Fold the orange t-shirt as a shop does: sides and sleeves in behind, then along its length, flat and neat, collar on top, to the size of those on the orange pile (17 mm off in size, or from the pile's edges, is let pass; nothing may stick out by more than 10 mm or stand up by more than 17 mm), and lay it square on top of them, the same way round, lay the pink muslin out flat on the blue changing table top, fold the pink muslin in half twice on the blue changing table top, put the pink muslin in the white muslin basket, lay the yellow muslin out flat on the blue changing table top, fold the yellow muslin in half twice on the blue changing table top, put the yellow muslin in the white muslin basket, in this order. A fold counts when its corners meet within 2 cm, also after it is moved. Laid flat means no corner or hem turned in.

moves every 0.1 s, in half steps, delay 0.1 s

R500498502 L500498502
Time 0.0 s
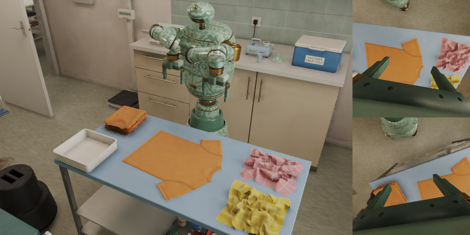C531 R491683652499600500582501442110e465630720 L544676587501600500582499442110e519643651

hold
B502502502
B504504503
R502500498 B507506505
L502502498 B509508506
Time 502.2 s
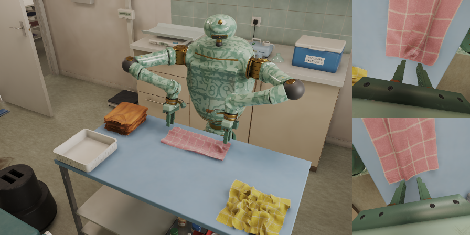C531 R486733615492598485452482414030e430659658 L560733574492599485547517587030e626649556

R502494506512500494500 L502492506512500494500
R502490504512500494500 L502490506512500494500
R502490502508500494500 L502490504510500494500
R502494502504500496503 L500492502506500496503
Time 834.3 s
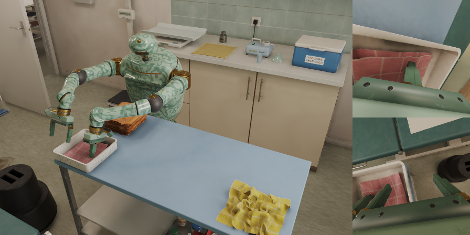C531 R345727574479591463412499548110e351680666 L388744557481591464457459420000e466690601

L504502508502500500500
L504504510
L504504508
L504502506
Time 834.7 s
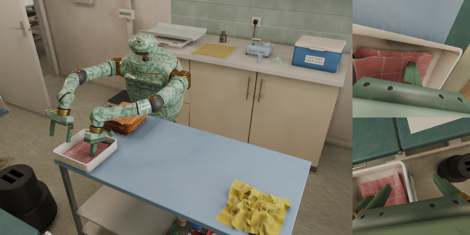C531 R345727574479591463412499548110e351680666 L388744559480591464457459420000e468690600

hold
hold
hold
L502476502
L502454504500502498510
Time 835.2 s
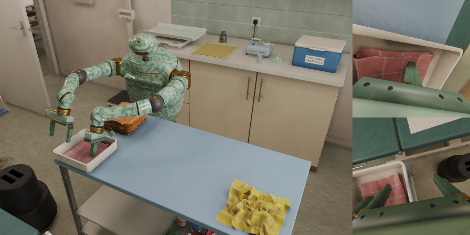C531 R345727574479591463412499548110e351680666 L388744559481591464457459420000e468690600

L506442506502502498508
L510444510502504496507
L518444514504504496500
L520450518504504496500
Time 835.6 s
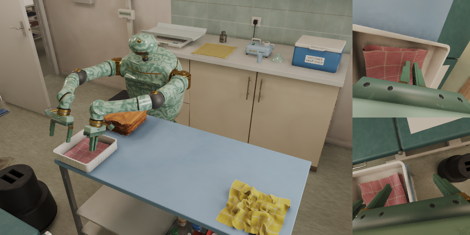C531 R345727574479591463412499548110e351680666 L389733560482592466455461420010e469683600

L516468512
L506488506
hold
hold
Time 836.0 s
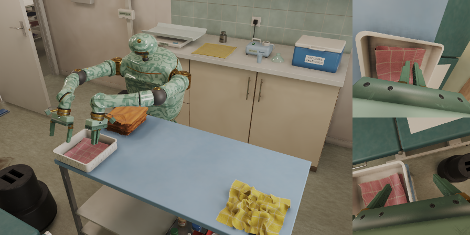C531 R345727574479591463412499548110e351680666 L392727562483593468452463420010e472679599

hold
R502488502e506490500 L502488504e502492502
R502472502e512474502 L502474504e502478510
R502454504e520460504 L502456504498500502500e498464516
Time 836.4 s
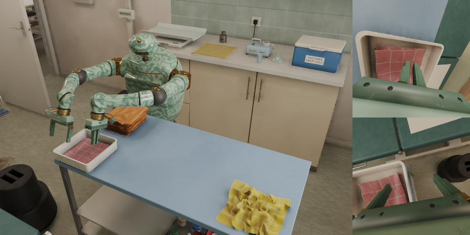C531 R345725573479591463412499548110e352678666 L392725562483593468452463420010e472677600

R502444504498500502500e526452504 L502446504e496456522
R502442502e532450502 L500442502e494450526
R500450502e534454500 L500448502e490452526
R500454502e536456498 L500454500e492454524
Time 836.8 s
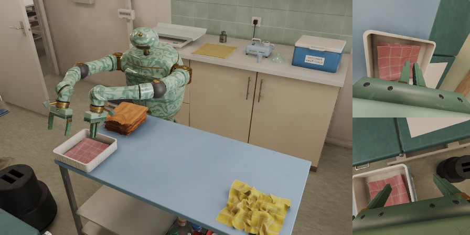C531 R345715574479590463412499548110e356670667 L392715563482593467453462420010e471669604

R500456500e538458498 L500456500e492458524
R500458500e540462496 L502458500e492460524
R502460500e546466492 L500460502e490460524
R502454502e552464492 L500458500e488458524
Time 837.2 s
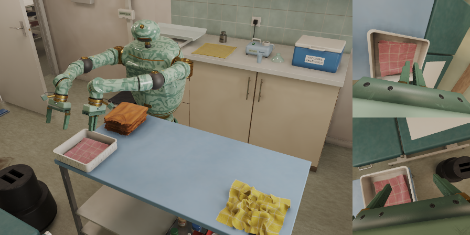C531 R345706574479590463412499548110e364661666 L392706563482593467453463420010e469660609

R502448504e544458496 L500458500e486462526
R504448506498500502500e526460504 L500466502e488468522
R504444506496500502500e514458510 L500470502e488468522
R502448506496500502500e524458506 L500472498500500500500e484468526
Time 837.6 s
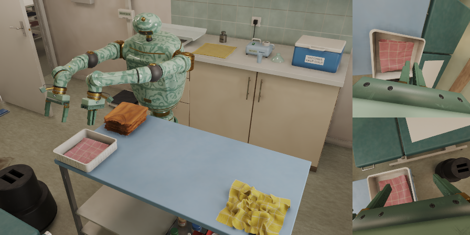C531 R345695574478590462412499548110e373653666 L392698563482593467453463420010e466652614

R502464506e522470502 L500482500e484478522
hold
L500502498
hold
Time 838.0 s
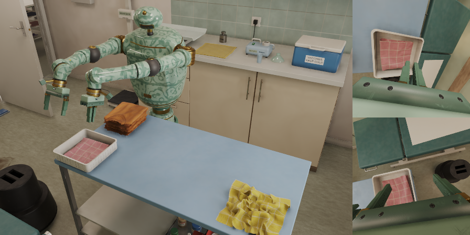C531 R346688576478589461412499548110e376647667 L392694563482593468453463420010e463647618

hold
hold
B500501500
B500504500
